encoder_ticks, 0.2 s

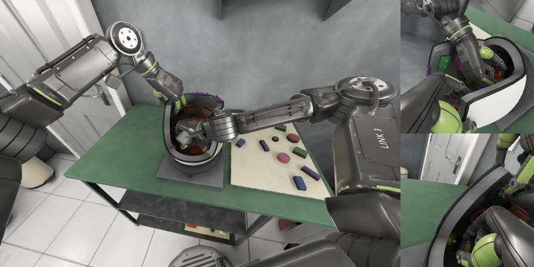R joints 107 43 -110 127 42 -49 93, 463 -34 138, 16 31 -94, 92 30 26, 10, tips 15 28 124, 15 64 126, 6 43 70, -10 41 62, -21 39 56. L joints 99 14 -71 70 104 -84 -67, 534 -20 250, 42 1 -91, 46 86 22, 26, tips 10 -24 123, 26 -65 126, 3 -64 126, -10 -43 56, -22 -41 51. Torso joints 438. Base. Camera 105 -20 508, 71 -18 -68, -24 -97 0
3268,2532,802,3496,2522,1485,3110,10,15,28,124,15,64,126,6,43,70,-10,41,62,-21,39,56,3173,2208,1236,2848,3231,1090,1282,26,10,-24,123,26,-65,126,3,-64,126,-10,-43,56,-22,-41,51,438,0,0,2048

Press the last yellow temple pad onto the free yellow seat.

3269,2532,802,3496,2522,1485,3110,8,15,30,124,15,62,125,6,43,72,-10,41,63,-21,40,57,3172,2206,1234,2851,3231,1089,1281,11,20,-76,93,20,-40,116,5,-39,113,-11,-42,56,-21,-41,52,438,0,0,2048
